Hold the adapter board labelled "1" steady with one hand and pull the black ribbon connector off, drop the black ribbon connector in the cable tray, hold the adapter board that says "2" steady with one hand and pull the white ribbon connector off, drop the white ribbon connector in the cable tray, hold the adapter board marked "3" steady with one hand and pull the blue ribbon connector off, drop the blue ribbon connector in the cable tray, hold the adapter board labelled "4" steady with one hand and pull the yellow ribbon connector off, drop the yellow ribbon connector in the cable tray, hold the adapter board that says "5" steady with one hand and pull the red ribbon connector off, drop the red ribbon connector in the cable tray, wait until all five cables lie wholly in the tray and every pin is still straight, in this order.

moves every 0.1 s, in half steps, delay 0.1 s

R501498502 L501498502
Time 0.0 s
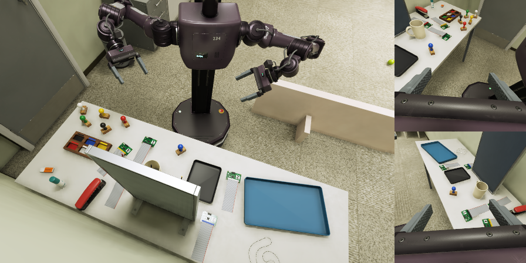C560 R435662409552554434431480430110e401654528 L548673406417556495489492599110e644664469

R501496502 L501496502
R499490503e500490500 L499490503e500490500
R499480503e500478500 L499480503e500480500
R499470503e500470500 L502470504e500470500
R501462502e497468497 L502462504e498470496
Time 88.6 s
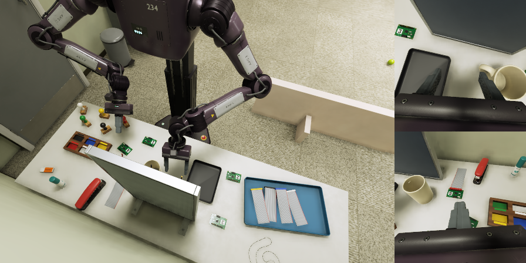C560 R414700363495560420400500506000e347633438 L477711323495586450401504516073e558654394

R507526451496492500500 L394486527514508498500
R508562459496492500500 L394486527514506498500
R506586464493492499500 L394486527513506499500
R507594466493492499500 L399492523513508499500
R507588466496492500500e536534469 L403502519513508499500
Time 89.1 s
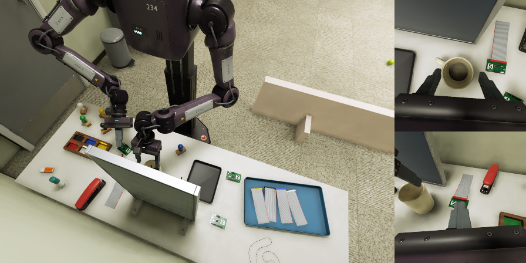C560 R415710349501556417400500499000e350636433 L447708330494592462403504524073e528666392

R507574462496492500500e536526467 L413522506514506498500
R506556460496494502500 L422542493515506500500
R505536467498496501500 L434560484513508501500
R505520476 L446570478511506500500e440480470
R505508487500498500500 L462564478507504501500
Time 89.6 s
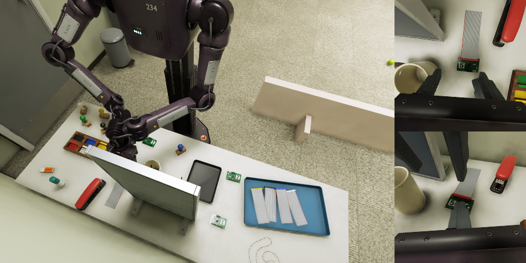C560 R417728339506553416400500493000e360644425 L425715331494597475405502530073e505664386

R503500497 L474552481505504502500
L488536488
R503498501 L499520494
L503508497
L504500498
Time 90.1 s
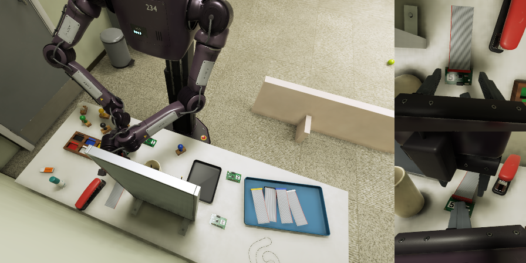C560 R417730336507553416400500492000e361644424 L416730326494598481406500533073e496660381

hold
hold
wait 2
L504498500
R503498501
L504500500
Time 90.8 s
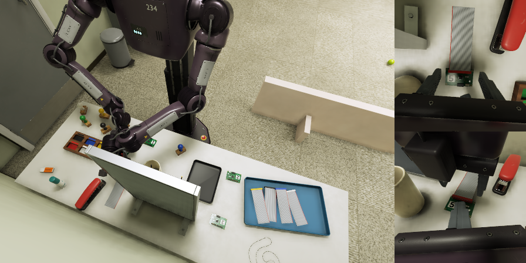C560 R417730336507553416400500492000e361644424 L416730325493598480406500533073e496660381

hold
L503498501
R503498501
R502502495 L503498501500500500494
R504510485
R506520475500498500500 L501504502
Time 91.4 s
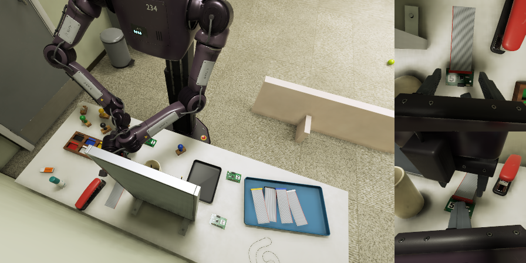C560 R417731335507553416400500492000e361645424 L417730325493598480406500533073e496660381

R505528467 L501514502500498500500
R505530472 L503522501
R505526487 L502528504500498500500
R502522499503500501500 L502530504
R499524507505498502500 L502526504498498501500
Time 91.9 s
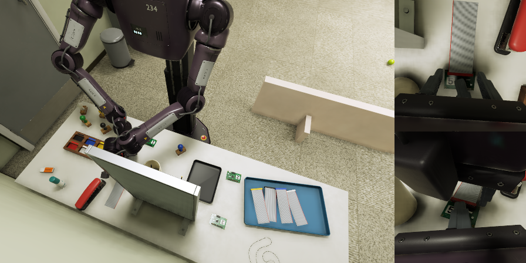C560 R418738329508553416400500491000e368648420 L417735325494598480405501532067e495659380

R497530512508498503500 L501518502
R497540517511498504500 L500510500
R496544519512498503500 L499506498
R496546519
L501502497
